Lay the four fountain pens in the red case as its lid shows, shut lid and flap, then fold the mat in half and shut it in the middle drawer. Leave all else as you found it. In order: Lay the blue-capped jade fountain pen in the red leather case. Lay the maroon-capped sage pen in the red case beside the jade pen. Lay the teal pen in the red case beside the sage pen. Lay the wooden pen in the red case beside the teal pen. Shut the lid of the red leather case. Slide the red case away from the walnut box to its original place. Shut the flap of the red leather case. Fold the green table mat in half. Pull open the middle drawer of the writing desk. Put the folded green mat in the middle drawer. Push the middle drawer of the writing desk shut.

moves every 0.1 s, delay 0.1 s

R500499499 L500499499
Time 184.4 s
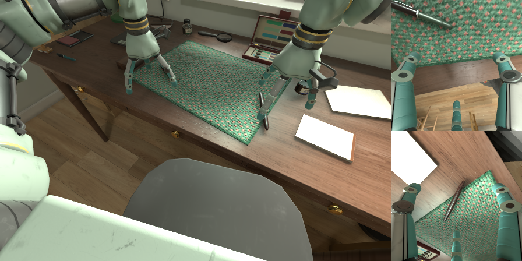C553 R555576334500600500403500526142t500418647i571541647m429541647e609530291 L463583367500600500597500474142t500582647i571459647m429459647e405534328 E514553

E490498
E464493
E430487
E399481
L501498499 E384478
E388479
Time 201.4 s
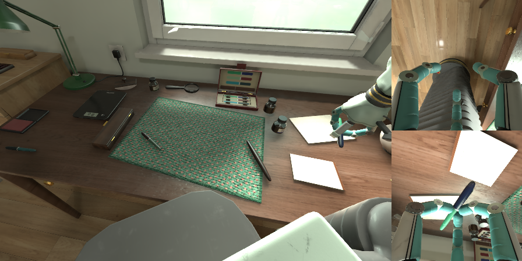C546 R609595345504598520405498531008t500484632i510507631m494506631e637552275 L377587262500600500462500593071t500544647i537478647m463478647e357547197 E477546

R441499560505455488500
R441499560505455487500
R441499560504455487500
R441500560504455486500
R441501559504455485500
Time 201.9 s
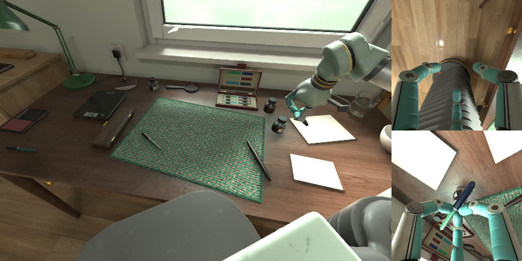C546 R586595369506596528405514471008t500484632i510507631m494506631e626551302 L377587261500600500462500593071t500544647i537478647m463478647e357547197 E477546

R441506559504455484500e454500560 Le500501501
R442511558504455483500
R444518558504456483500
R447525557504457482500
R454530558504462484500
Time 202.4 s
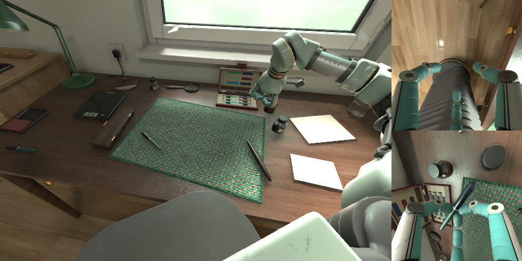C546 R564599393507593536444533424008t500484632i510507631m494506631e607551324 L377587261500600500462500593071t500544647i537478647m463478647e358547197 E477546

R463531559504467486500
R477528561503476489500
R489525559502484493500
R498519552
R504514541501497498500
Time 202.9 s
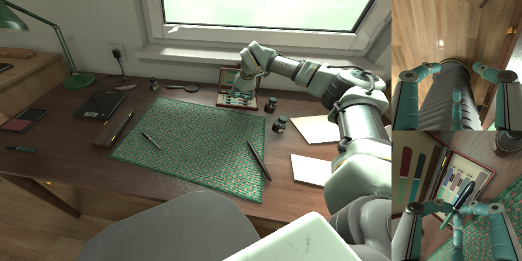C546 R552610416508591541482542411008t500484632i510507631m494506631e588556336 L377587261500600500462500593071t500544647i537478647m463478647e358547196 E477546

R505508527
R504503515
hold
R502499502
hold
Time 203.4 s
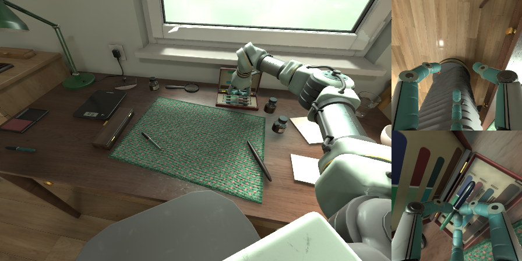C546 R553614426508591542484543411008t500484632i510507631m494506631e582558339 L377587261500600500462500593071t500544647i537478647m463478647e358547196 E477546

hold
hold
R502508503
R504517507500500501500
R504522509
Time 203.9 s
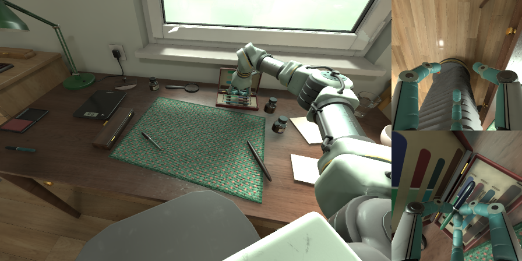C546 R553616427508591542484542411008t500484632i510507631m494506631e581559339 L377587261500600500462500593071t500544647i537478647m463478647e358547196 E477546

R503521509
R502514506
hold
hold
hold
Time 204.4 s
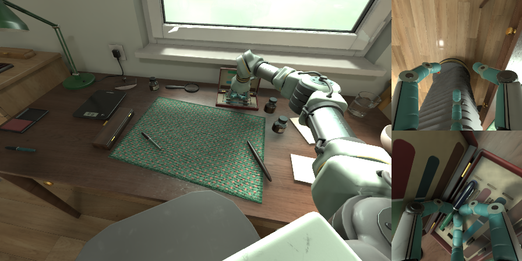C546 R554622430507591542484542411008t500484632i510507631m494506631e578562340 L377587261500600500462500593071t500544647i537478647m463478647e358547196 E477546

R501499499
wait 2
Rt500502499i501499500m498498500
Rt500499500i504501501m493501501
Rt500497500i506502502m490503502
Ri506502502m490503501
hold
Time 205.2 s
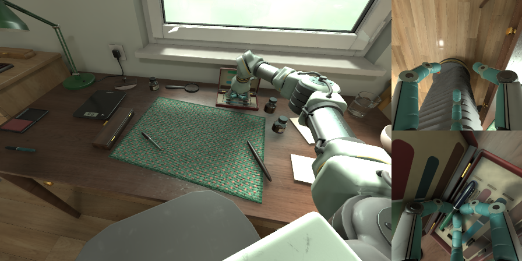C546 R554622430507591542484542411017t500482632i514508632m487508632e578562340 L377587261500600500462500593071t500544647i537478647m463478647e358547196 E477546

Rm497501500
Ri503501501
R501497498m499501501
R500488493
R499477485
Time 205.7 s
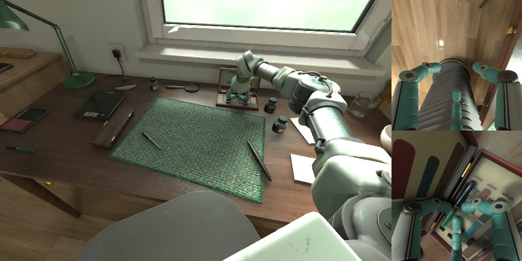C546 R554621429507591542484542411023t500481632i517509633m483510633e578562340 L377587261500600500462500593071t500544647i537478647m463478647e358547196 E477546

R496468469
R492465453500499500500i499500500
R488468437500498499500
R482472429499494498500
R470479428496486494500
